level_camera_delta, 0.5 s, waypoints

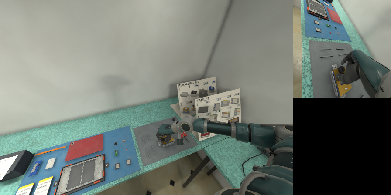R 103 600 346, -3 100 -2, -91 -2 41, 20, tips 15 22 124, 15 71 125, 7 43 72, -10 41 61, -22 39 56. Base. Camera 652, 0 60 80, 100 0 0

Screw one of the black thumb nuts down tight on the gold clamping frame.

R501499503502472499499t500500500i500501500m499501502r500499505l500500503 B500500500
